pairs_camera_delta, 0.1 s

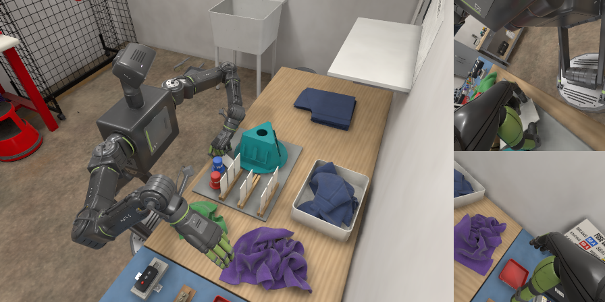R -44 248 782, 3 71 70, 92 26 -31, 96, tips 15 -12 123, 21 106 124, 4 106 125, -13 107 122, -28 104 102. L -24 24 1406, 15 80 58, 82 -43 38, 27, tips 16 -19 107, 16 -77 107, 6 -45 63, -10 -42 57, -22 -42 51. Base. Camera 1020, -4 -71 -70

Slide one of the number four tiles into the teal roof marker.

R: position x=-1 y=+0 z=+0 rotation rx=+0.0 ry=+0.1 rz=+0.0 | L: position x=-3 y=-13 z=-12 rotation rx=+0.0 ry=+0.1 rz=-0.1 grip=-15 thumb thumb_x=+0 thumb_y=-7 thumb_z=-2 index index_x=+1 index_y=+8 index_z=-2 middle middle_x=+0 middle_y=+0 middle_z=+0 ring ring_x=+0 ring_y=+0 ring_z=+0 little little_x=+1 little_y=+0 little_z=+0 | base forward=+0 left=+0 turn_left=+0.0
